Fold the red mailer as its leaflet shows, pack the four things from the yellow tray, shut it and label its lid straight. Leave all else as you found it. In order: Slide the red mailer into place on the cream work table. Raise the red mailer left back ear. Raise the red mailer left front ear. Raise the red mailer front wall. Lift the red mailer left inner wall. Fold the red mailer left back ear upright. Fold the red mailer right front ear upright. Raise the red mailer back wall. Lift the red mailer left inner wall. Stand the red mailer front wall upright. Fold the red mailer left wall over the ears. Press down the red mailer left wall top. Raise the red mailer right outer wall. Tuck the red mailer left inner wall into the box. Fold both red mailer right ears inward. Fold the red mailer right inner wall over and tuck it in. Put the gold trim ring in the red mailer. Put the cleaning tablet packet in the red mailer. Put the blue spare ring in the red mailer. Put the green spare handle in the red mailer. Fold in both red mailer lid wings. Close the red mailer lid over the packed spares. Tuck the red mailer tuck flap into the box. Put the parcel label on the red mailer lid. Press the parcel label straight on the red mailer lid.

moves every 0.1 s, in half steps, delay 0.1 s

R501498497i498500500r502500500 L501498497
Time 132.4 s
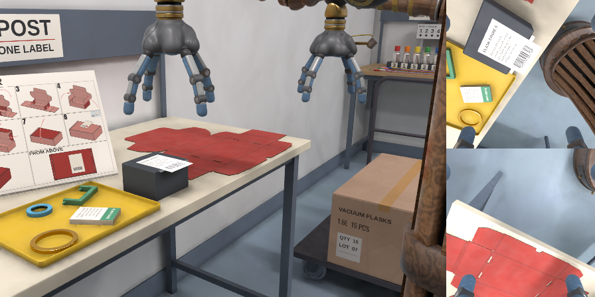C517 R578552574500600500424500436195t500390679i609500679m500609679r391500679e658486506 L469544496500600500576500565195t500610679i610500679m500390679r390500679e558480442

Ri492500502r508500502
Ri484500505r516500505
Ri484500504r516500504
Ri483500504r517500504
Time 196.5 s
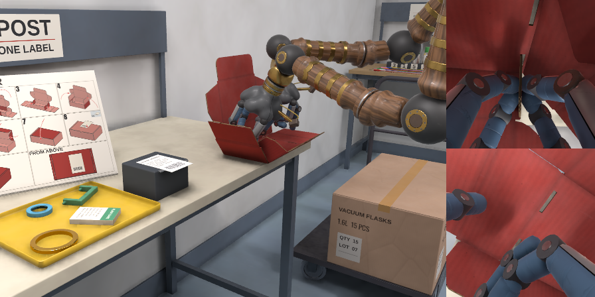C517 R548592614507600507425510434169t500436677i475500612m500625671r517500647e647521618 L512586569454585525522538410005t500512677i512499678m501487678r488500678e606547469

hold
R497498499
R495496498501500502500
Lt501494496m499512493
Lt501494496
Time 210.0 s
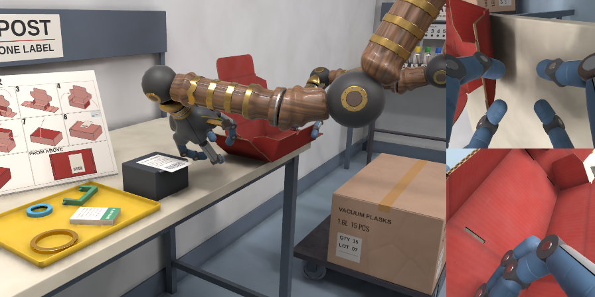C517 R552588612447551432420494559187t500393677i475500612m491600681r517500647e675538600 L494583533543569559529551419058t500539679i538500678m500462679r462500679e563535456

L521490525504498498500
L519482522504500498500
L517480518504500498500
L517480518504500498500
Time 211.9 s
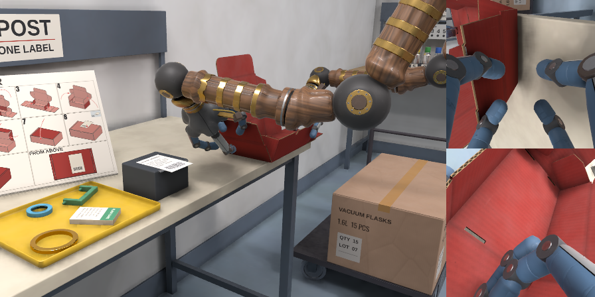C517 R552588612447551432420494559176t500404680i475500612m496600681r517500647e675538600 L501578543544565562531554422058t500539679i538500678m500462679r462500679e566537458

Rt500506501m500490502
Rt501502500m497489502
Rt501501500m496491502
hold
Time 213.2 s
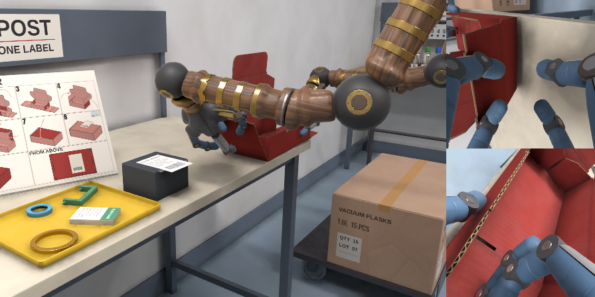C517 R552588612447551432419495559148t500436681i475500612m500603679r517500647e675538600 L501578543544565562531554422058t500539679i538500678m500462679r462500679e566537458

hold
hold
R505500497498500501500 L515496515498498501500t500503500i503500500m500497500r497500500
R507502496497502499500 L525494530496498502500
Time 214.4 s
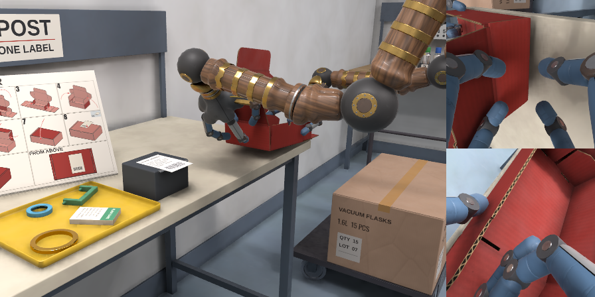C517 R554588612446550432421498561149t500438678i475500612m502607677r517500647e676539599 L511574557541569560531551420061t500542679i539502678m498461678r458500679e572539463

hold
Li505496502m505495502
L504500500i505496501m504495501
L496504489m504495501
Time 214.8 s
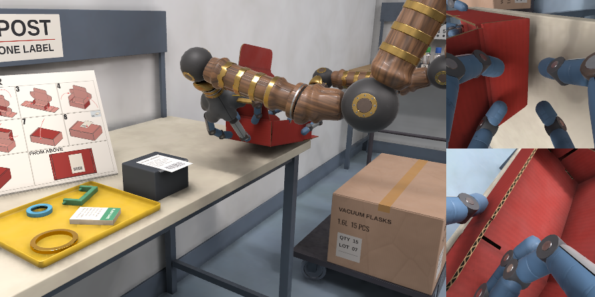C517 R554588612446550432421498561149t500437678i475500612m502606677r517500647e676539599 L512574558541569560531551420062t500542679i541501679m499460679r458500679e572539463

L487508475500502500500m504495501
L477508467502502499500
L475508463504500498500
L478506464504500498500i499501500e484492484
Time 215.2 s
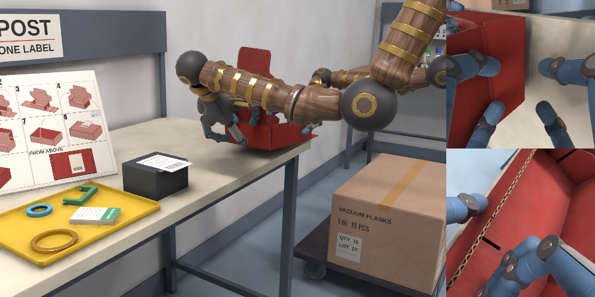C517 R554589612447550432421497561149t500437678i475500612m502606677r517500647e676539599 L509576554542568560531551420065t500542679i544498680m501457679r458500679e571539462

R501502493500500500500 L480506463504500498500i497502499m501499500
L478506464i497502499m498501499
R502498499 L480506468502500499500m497503499
L489502481
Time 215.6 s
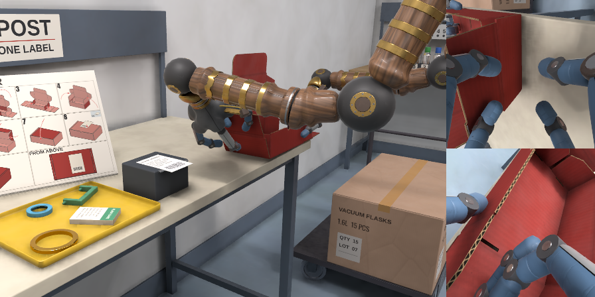C517 R553590610447551432420497560149t500437679i475500612m501605678r517500647e676539598 L504578546543566562532553421067t500542679i543499679m503456680r458500679e568538459

L498500492
hold
hold
Rt500490500m499493501
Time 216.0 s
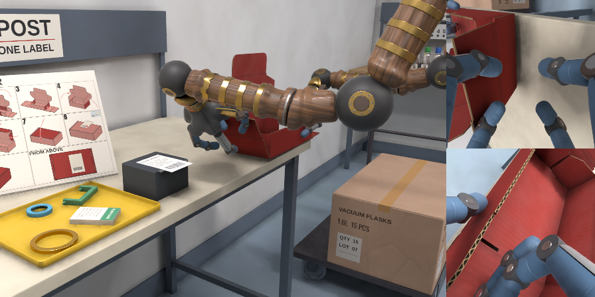C517 R553590611447551432420497560149t500437679i475500612m500605678r517500647e676539598 L502578544543566562532553422064t500542679i542500679m500458679r458500679e568538458

Rt500484500m499490502
Rt500479498m499489502
Rm500487502
Rt500502499m501488502
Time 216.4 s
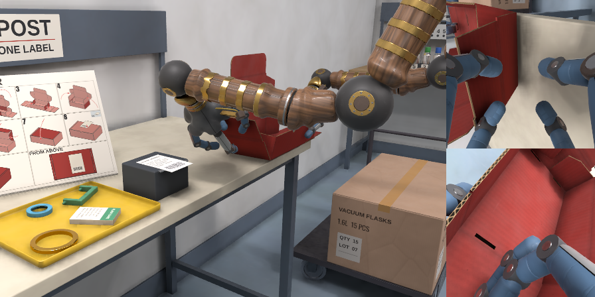C517 R553590611447551432420497560162t500419678i475500612m499600679r517500647e675539599 L502578544543566562532553422064t500542679i542500679m500458679r458500679e568538458

Rt500519501m502491502
hold
hold
hold
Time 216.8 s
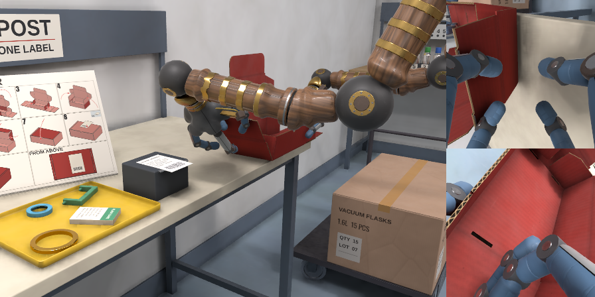C517 R553590611447551432420497560156t500422678i475500612m500598679r517500647e676539598 L502578544543566562532553422064t500542679i542500679m500458679r458500679e568538458

hold
L517496511
L532494521498500501500
L536492528496500502500
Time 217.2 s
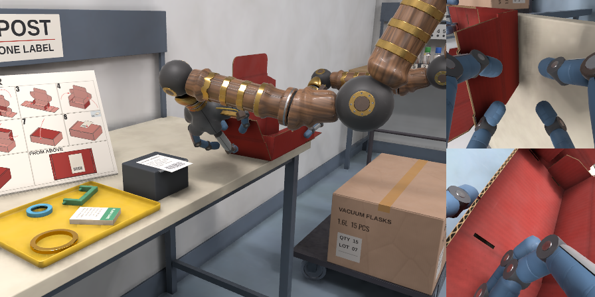C517 R553590611447551432420497560154t500425679i475500612m500598679r517500647e675539599 L503578545543566562532553422064t500542679i542500679m500458679r458500679e568538459

L531488531
L530488534497500504500
L528488535
L526488536496500502500
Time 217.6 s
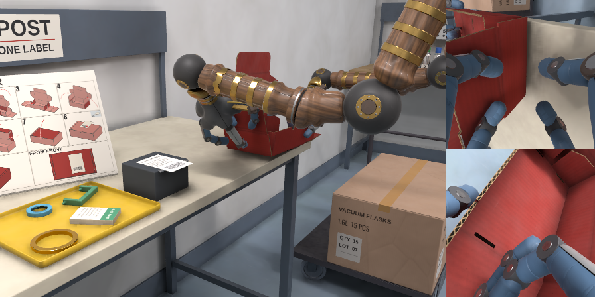C517 R554589611447551432421497561153t500425679i475500612m501598679r517500647e676539599 L510576551542568561531552420063t500542679i541500679m499459679r458500679e573540461

Rt500506501m497502500 L526490536496502502500
Rt500510501m495503500 L518494524i502499501m502499500
Rt500513501m494504500 L509498509498500501500
Rt500515499m495500500
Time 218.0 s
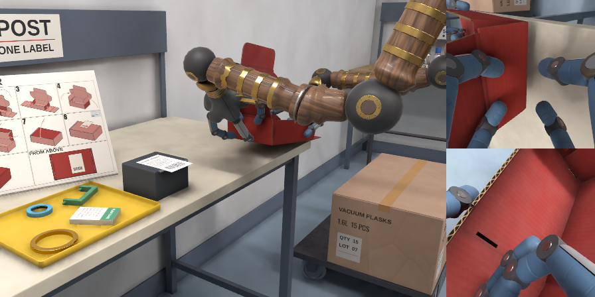C517 R554589611447550432420497561156t500426679i475500612m500602678r517500647e676539599 L514574558541569559530551419063t500542679i541501678m499459679r458500679e574540462

Rt500516498m498495502 L503498501i503498501m502498501
Rt500515497m501489503
hold
hold
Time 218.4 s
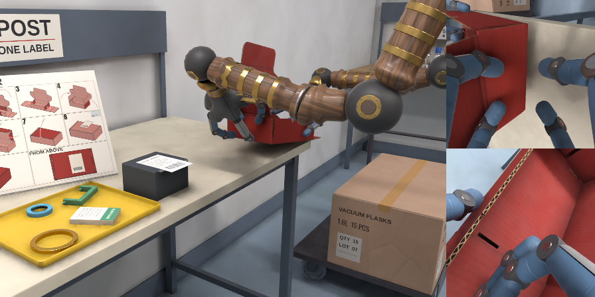C517 R554589611447551432420497560153t500431679i475500612m497604678r517500647e676539599 L514574558541570559530551419064t500542679i541500679m500458679r458500679e574540463

Rt500497500m502496501 L493504488502500499500
Rt500495500m504494502 L484508475
Rt500494500m505492503 L477508467504500500500i503499500
Rm503491503 L477508467504500500500m500500499
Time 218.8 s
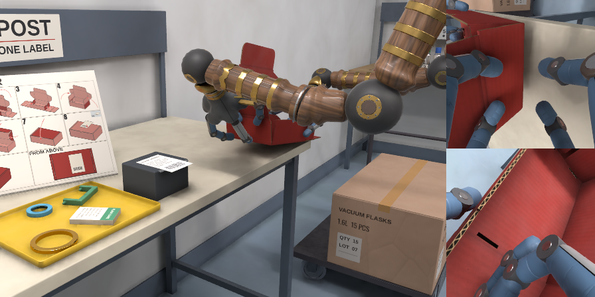C517 R554589611447551432420497561156t500426679i475500612m501602678r517500647e676539599 L512575555542569560531551420064t500542679i542500679m501458679r458500679e573540462

Rt500506499m500490503 L479506466504500498500i500500499m499501500
Rt500514499m496491502 L479506466i499501500m499501500
L479506466502500499500i498501500
L481506469502500499500
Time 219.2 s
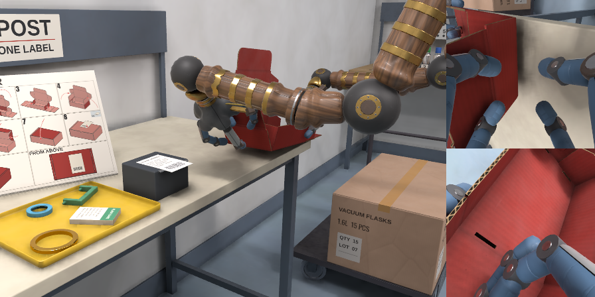C517 R553590611447551432420497560156t500423678i475500612m502599679r517500647e676539598 L507577548542566562531553421064t500542679i543499679m500458679r458500679e572539460

L489502481
hold
L502498499
hold
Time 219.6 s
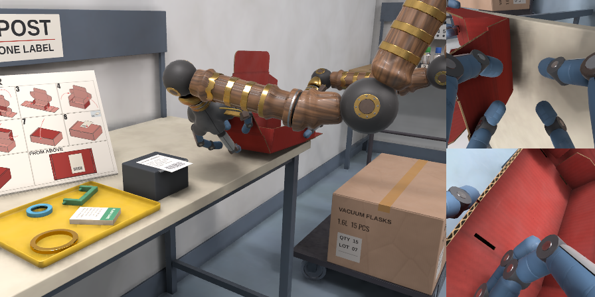C517 R553590611447551432420497560154t500426679i475500612m499599679r517500647e676539598 L504578544543566562532554422064t500542679i542500679m500458679r458500679e570539459

Rt500493500m500500501
Rt500489500m500496503
Rt500486499m500494503
Rt500491499m499494503
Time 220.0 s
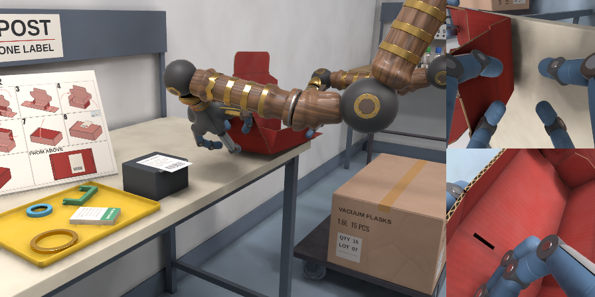C517 R553590611447551432420497560163t500417679i475500612m500599680r517500647e676539599 L504578544543566562531554422064t500542679i542500679m500459679r458500679e570539459

Rt500499500m499496503
Rt500510501m499499502
hold
hold
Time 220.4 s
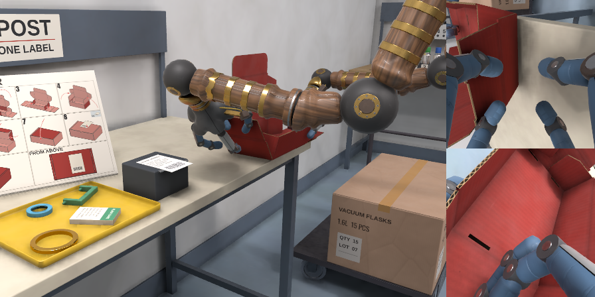C517 R553590611447551432420497561165t500415678i475500612m500599682r517500647e676539598 L504578544543566562531554422063t500542679i542500679m500459679r458500679e570539459

Rt500508500m500516494
Rt500511500
Rt500514500m499516494
Rm499511495
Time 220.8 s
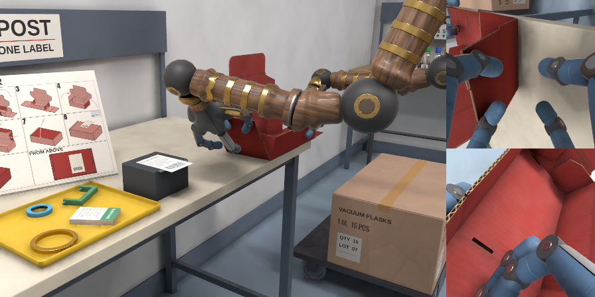C517 R553590611447551432420497560171t500423679i475500612m500614677r517500647e676539598 L504578544543566562531554422063t500542679i542500679m500459679r458500679e570539459

Rt500507499m499503499
Rt500500499m499495502
hold
hold
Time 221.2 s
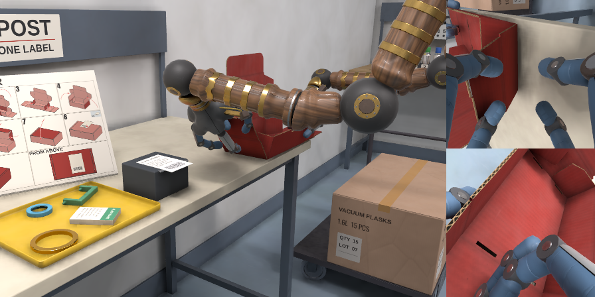C517 R553590611447551432420497560174t500426678i475500612m499620674r517500647e675539599 L504578544543566562531554422063t500542679i542500679m500459679r458500679e570539459

hold
Rt500488500m500501500
Rt500484499
Rt500481498
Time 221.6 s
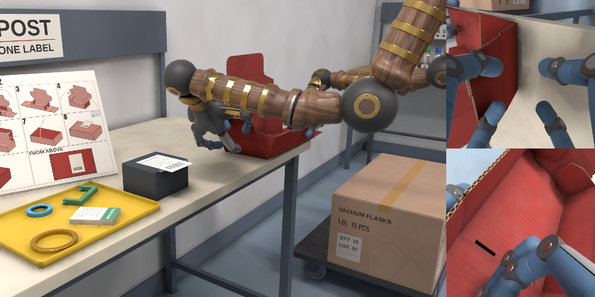C517 R553590611447551432420497560181t500418678i475500612m499619675r517500647e676539598 L504578544543566562531554422063t500542679i542500679m500459679r458500679e570539459

Rt500484498m500499501
Rt500491500
Rt500501503
hold
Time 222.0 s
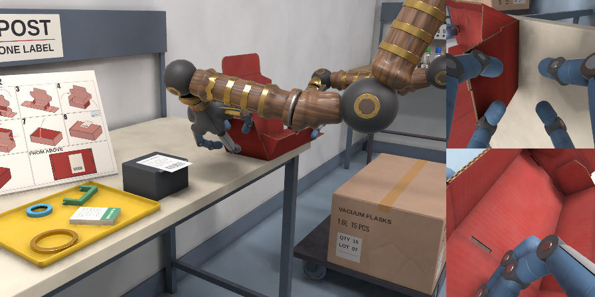C517 R553590611447551432420497560195t500400677i475500612m499620675r517500647e676539598 L504578544543566562531554422063t500542679i542500679m500459679r458500679e570539459

hold
Rt500519500
hold
Rt500519499
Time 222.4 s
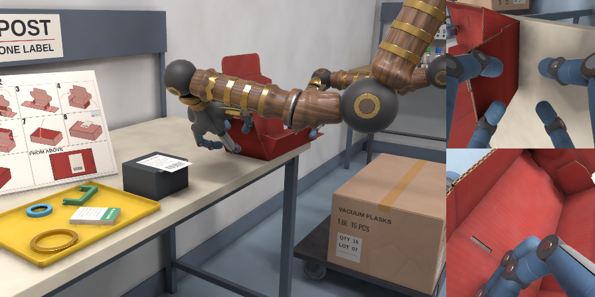C517 R553590611447551432420497560189t500411679i475500612m499620675r517500647e675539599 L504578544543566562531554422063t500542679i542500679m500459679r458500679e570539459

Rt500514498
Rt500506499
Rt500496501
hold
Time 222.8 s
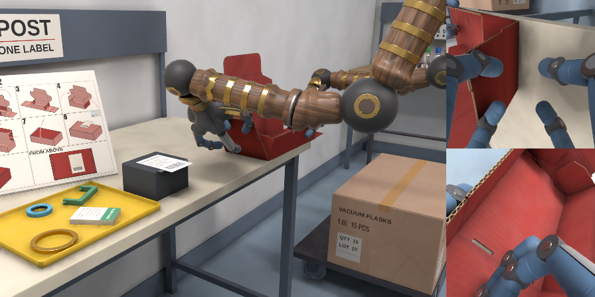C517 R553590611447551432420497560178t500422677i475500612m499620675r517500647e676539598 L504578544543566562531554422063t500542679i541500679m500459679r458500679e570539459

Rt500493501
Rt500491500
Rt500490500
Rt500490500
